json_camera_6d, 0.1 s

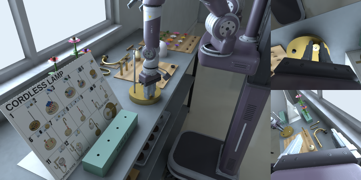R 0 -513 1329, -63 74 -24, -69 -39 61, 94. L 66 23 1019, 0 84 55, -78 35 -52, 23. Base. Camera 1421, 0 -84 -55
{"right": {"position": [0.000, -0.513, 1.329], "rotation": [-0.355, -0.548, -0.757, -0.693, -0.389, 0.607], "gripper": 0.094}, "left": {"position": [0.066, 0.023, 1.019], "rotation": [0.624, 0.427, -0.654, -0.781, 0.345, -0.520], "gripper": 0.023}, "base": [0.000, 0.000, 0.000]}

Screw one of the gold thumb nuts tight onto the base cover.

{"right": {"position": [0.000, -0.513, 1.330], "rotation": [-0.355, -0.549, -0.756, -0.693, -0.388, 0.607], "gripper": 0.094}, "left": {"position": [0.066, 0.024, 1.021], "rotation": [0.614, 0.433, -0.660, -0.790, 0.341, -0.510], "gripper": 0.016}, "base": [0.000, 0.000, 0.000]}
